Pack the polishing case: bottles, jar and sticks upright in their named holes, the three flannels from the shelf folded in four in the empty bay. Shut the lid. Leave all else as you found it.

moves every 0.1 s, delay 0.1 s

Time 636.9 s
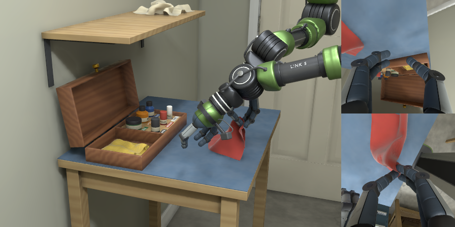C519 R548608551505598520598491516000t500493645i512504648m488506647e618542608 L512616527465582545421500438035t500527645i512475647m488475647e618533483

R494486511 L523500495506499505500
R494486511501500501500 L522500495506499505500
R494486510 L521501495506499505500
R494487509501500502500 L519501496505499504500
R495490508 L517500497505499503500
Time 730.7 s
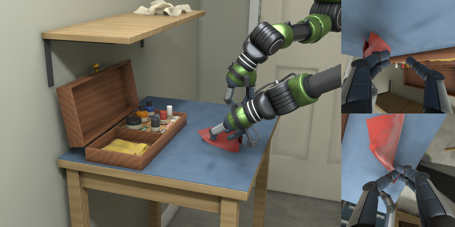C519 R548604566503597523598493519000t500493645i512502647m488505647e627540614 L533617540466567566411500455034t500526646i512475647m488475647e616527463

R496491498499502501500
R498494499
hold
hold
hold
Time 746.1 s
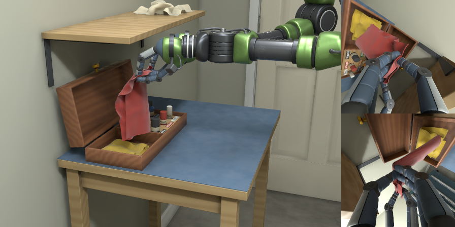C519 R481572558416553489554582480000t500495644i512501647m488504647e612542602 L474571538424558529435427479000t500504645i512496647m488492648e604538487

hold
R499502502
L502500500501500500500
hold
hold
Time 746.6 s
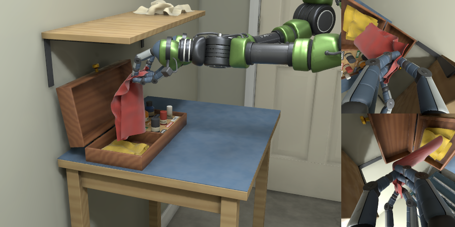C519 R479573559415551490552583480000t500495644i512501647m488504647e611542601 L472571538423556530437425478000t500504645i512496647m488492648e603538488

hold
hold
hold
hold
hold
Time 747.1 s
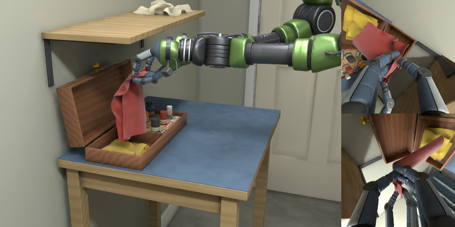C519 R479573559415551490552583480000t500495644i512501647m488504647e611542601 L472571538423556530437425478000t500504645i512496647m488492648e603538488

hold
hold
hold
hold
hold
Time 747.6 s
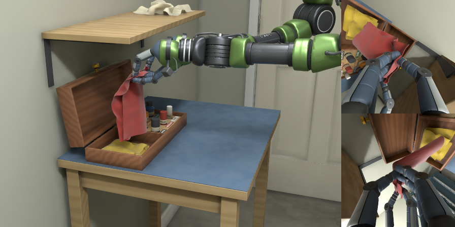C519 R479573559415551490552583480000t500495644i512501647m488504647e611542601 L472571538423556530437425478000t500504645i512496647m488492648e603538488

R503503501 L503503501500500499500
R504506501500500498500 L504507501
R506510502500500497500 L506510501499500498500
R507513502499500497500 L507513501499500497500
R508514502499500496500 L508514502499500496500
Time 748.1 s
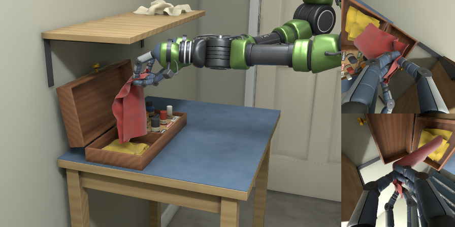C519 R480576559416553489554582480000t500495644i512501647m488504647e611542602 L473574539424558529436426479000t500504645i512496647m488492648e602538487

R509514501499500496500 L509514501499500495500
R511512500498500494500 L512511500498500494500
R514509498498500493500 L514509498498500493500
R515505497498501493500 L516505497497500492500
R516502496498500492500 L517502496497500492500
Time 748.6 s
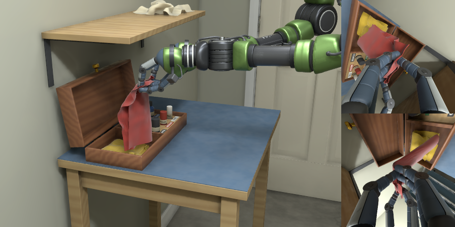C519 R484580559421559488561576477000t500495644i512501647m488504647e613542603 L477579538429565527430431481000t500504645i512496647m488492648e604538486

R517501496497500492500 L517500495497501492500
R517500496497500492500 L517499495497501492500
R516500496497500492500 L516500495498500492500
R514500496498500493500 L515500496498500493500
R512500496498500494500 L512500497498500494500
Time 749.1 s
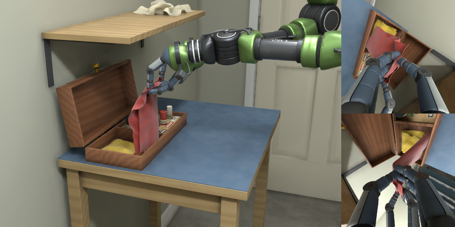C519 R491580557428567485569568474000t500495644i512501647m488504647e616542605 L484579537437573525423439484000t500504645i512496647m488492648e607537483

R510500497499500495500 L510500498498501495500
R507500498 L507500499
hold
Rt500523486i500479488m500480489
Rt500518490i500483491m500484492
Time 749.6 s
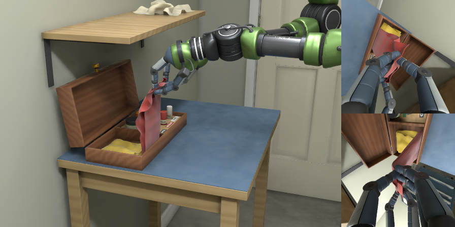C519 R493581556431570484572565473000t500495644i512501647m488504647e617542605 L486579536440577524420442485000t500504645i512496647m488492648e608536483

Rt500512494i500488494m500489495
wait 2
R500502501 L499501500
R497505502500500501500 L497504501
R493508504 L493508503501499501500
R490510505501500502500i500488494 L490510504501499502500
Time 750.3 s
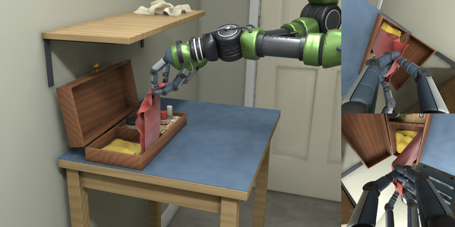C519 R492582557430570484571565474000t500494645i512502647m488504647e617542605 L485580536440577524420442485000t500504645i512496647m488492648e607537484

R488511505501500503500 L487510505501500503500
R487510505501500503500 L486510505501500503500
R486509505501500503500t500513494 L486510505501500503500
R486509506501500503500t500512494 L486509505501500503500
R485508506501500503500 L486508505501500503500
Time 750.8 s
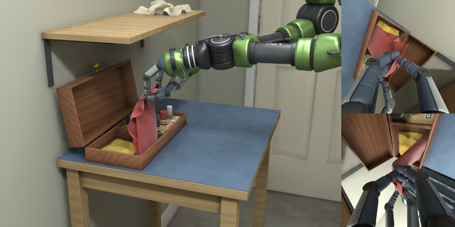C519 R486586559428568485569568474000t500494645i512502648m488504647e612542602 L479585538437574525422439484000t500504645i512496647m488492648e602539487

R485508506502500503500 L486507506501500503500
R485508506501500503500 L485507506501500503500
R485508506501500503500 L485508506501500503500
R486508506 L485508506
R486508507501500502500 L486508505501500502500
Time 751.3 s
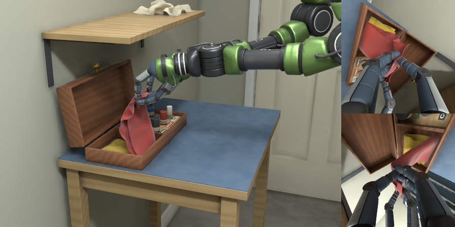C519 R479590561425565486566571476000t500494645i512502648m488504647e607541600 L472588541434571526425436483000t500504645i512496647m488492648e596540490

R486508507 L486508506
R487509506 L486509505
R486509506 L486508506
R486509506 L486509505
R486509506 L486509506
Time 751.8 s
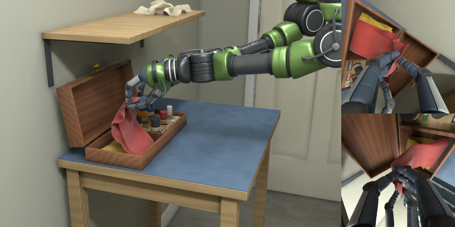C519 R472594564424564486565572476000t500494645i512502648m488504647e600540598 L465592543433569527426435482000t500504645i512496647m488492648e589541494

R486509506 L486509506
R486509507 L486509506
R486509506500500499500 L486509506500500499500
R486508506499501498500 L486509506499500498500
R486508506 L485508506499500498500
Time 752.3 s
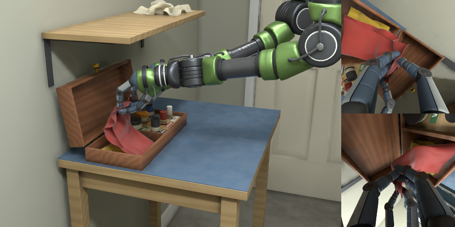C519 R466598566424564486565572476000t500494645i512502648m488504647e593539596 L459597546434570527425436483000t500504645i512496647m488492648e582542498

R485508506499500497500 L486509505499500497500
R486509507499500497500 L486509505499500497500
R485508507499500496500 L486509505498500496500
R486508506499500496500 L485509506498500496500
R486508506499500496500 L485508506498500496500
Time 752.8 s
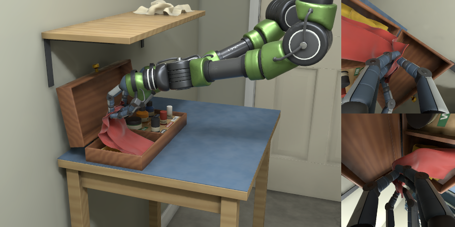C519 R459602568427567485568568475000t500494645i512502648m488504647e584536594 L452601548437574525422439484000t500504645i512496647m488492648e573541502

R486508507498500496500 L486509506498500496500
R486508506498500496500 L487508505499500496500
R488508505498500496500 L488507505499500496500
R490506505499500497500 L490506504499500497500
R492504504499500497500 L492504504499500498500
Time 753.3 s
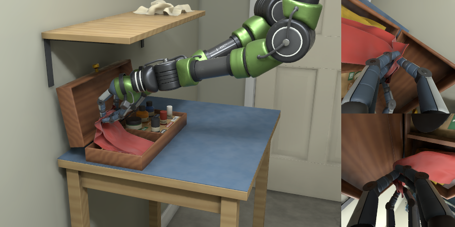C519 R453606571432571483572563473000t500494645i512502648m488504647e574532593 L446605550442578524419444485000t500504645i512496647m488492648e565540506

R496502503 L496503502
hold
hold
hold
hold
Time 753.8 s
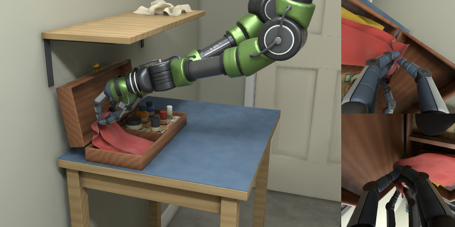C519 R451608572433572483574562473000t500494645i512502648m488504647e572531593 L444607551443579523418445485000t500504645i512496647m488492648e563540507

R506501499499501498500 L505500498499500497500
R511502498498501495500 L510502497498500494500
R517504496497500491500 L517504495496500491500
R522506494496500489500t500514493i500487493m500488494 L521506494496500490500
R523508493496500488500t500516492i500485492m500486494 L523508494495500489500
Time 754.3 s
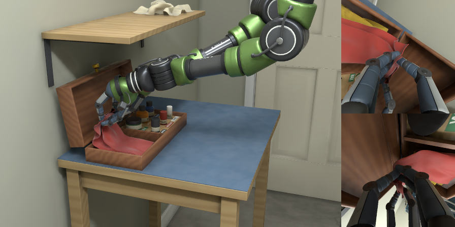C519 R454609571438576482578556471000t500494645i512502648m488504647e576533594 L447608550449583521414450487000t500504645i512496647m488492648e566540506

R524511493495500488500t500519490i500483490m500484492 L523510494495500488500
R522513494496500489500t500521488i500481489m500482491 L522513494495500488500
R521515494496499489500m500483491 L521515494496500488500
R520516494496499489500t500518490i500484491m500485492 L520516494496500489500
R519517495496500489500t500512494i500488494m500490495 L519517494496500489500
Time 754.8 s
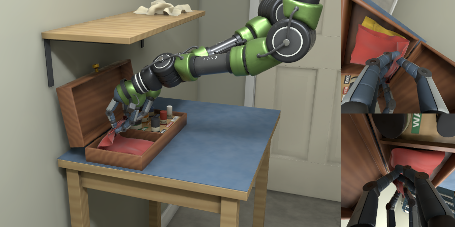C519 R464615568452585477586540468000t500494645i512502647m488504646e581535595 L457614547464592515407465489000t500504645i512496647m488492648e568541505

R518516495496500490500 L518516495496500490500
R517515496496500491500 L516514496496500491500
R514512497497500492500 L514512497497500492500
R511510498498500494500 L511509498498500494500
R507506499499500496500 L507506498498500496500
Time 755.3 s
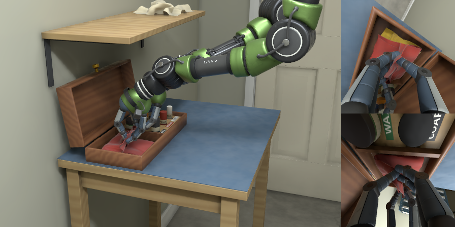C519 R471621566464589472591526466000t500494645i512502647m488504646e581535595 L464620545477597510403478491000t500504645i512496647m488492648e567541505

R504503499499500498500
hold
L501499500
hold
hold
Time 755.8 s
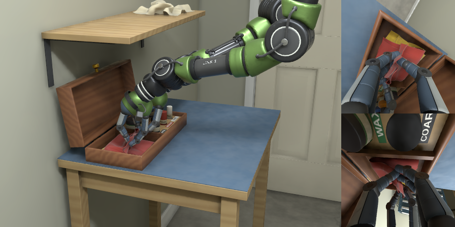C519 R472623565467590471591523466000t500494645i512502647m488504646e580535595 L465622545479597509402480491000t500504645i512496647m488492648e567541505

hold
hold
R502498501
L502498500
hold
hold
L501499500
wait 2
R504503501499500497500 L504502499499500497500
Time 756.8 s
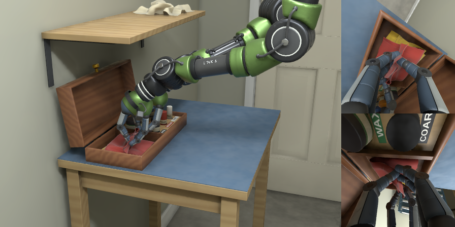C519 R472622565467590471591523466000t500494645i512502647m488504646e581535595 L465621545479597509402480491000t500504645i512496647m488492648e567541505

R507505500498500494500 L507505499498500494500
R510507500497500491500 L509507499497500491500
R510507499497500491500 L509507499497500491500
R507505500498500493500t500515492i500486492m500488494 L507505500
R504502500t500518491i500484491m500486493 L504502500499500497500
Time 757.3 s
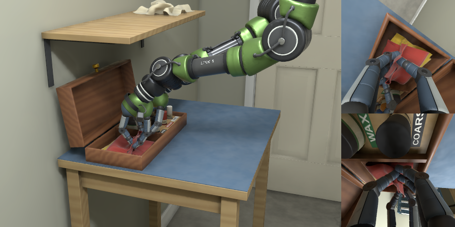C519 R475625565475591468593513466000t500494645i512502647m488503646e579534595 L468624544489599506401490492000t500504645i512496647m488492648e564540507

Rt500520489i500482490m500484492
Rt500515492i500486492m500488494
Rt500513494i500488494m500490495
hold
hold
L501499500
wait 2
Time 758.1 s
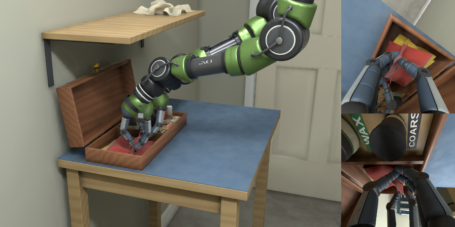C519 R476626565477592467593511466000t500494645i512502647m488503646e579534595 L469625545491599506401491492000t500504645i512496647m488492648e564540507

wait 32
Rt500515492i500486492m500488494
Rt500518490i500484491m500486493
Rt500520489i500482490m500484492
Rt500523486i500480488m500482490
Rt500525485i500478487m500480489
Rt500525484 Lt500474483i500522487m500525486
Rt500516490i500491493m500488493 Lt500484490i500513492m500517491
Rt500499498i500508499m500503498 Lt500502497i500498497m500501496
Rt500488501i500518501m500512500 Lt500513501i500488500m500492499
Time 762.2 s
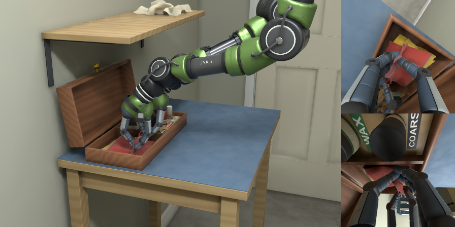C519 R476626565477592468593511466000t500495643i512500645m488504645e579534595 L469625544491599505401491492000t500504644i512495646m488492647e564540507

Rt500486502i500517501m500514501 Lt500515501i500486500m500490499
Rt500487503i500512502m500512502 Lt500514502i500488501
Rt500495501i500506501m500505501 Lt500505501i500495501
Rt500499500 Li500499500m500499500
Rt500501500m500499500 Li500501500
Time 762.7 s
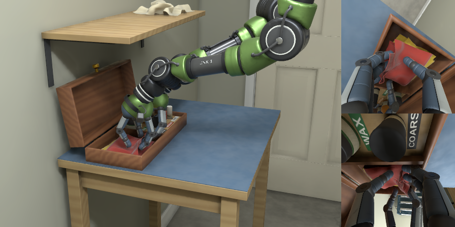C519 R476626565477592468593511466018t500482646i512517646m488517647e579534595 L469625544491599506401491492019t500519646i512483646m488483646e564540507

Lt500499500
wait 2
R504497499499500499500 L504497499499500499500
R507495499 L507495499499500498500
R510492498499500498500 L510492498499500498500
R512491497499500498500 L512490497499500498500
R514491496 L513490496
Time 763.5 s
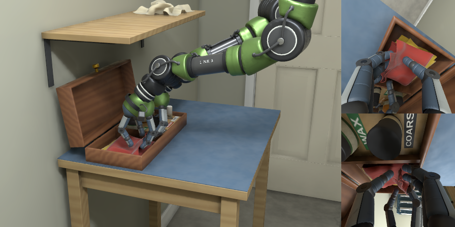C519 R478624565479592467593509465018t500482646i512517647m488517647e582536596 L471623544493600505401493492019t500518646i512483646m488483646e566540506

R513491496499500499500 L513491496
R511493497 L511493497500500499500
R508494497 L508494498
hold
hold
